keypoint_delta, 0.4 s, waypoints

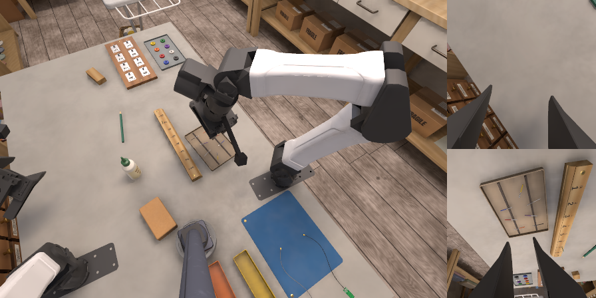R -16 512 341, -22 91 35, -82 2 -57, 30. L -489 499 235, -17 84 52, 86 38 -33, 75. Camera 628, 0 87 50, 100 0 0

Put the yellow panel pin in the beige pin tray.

R502501499 L500500500
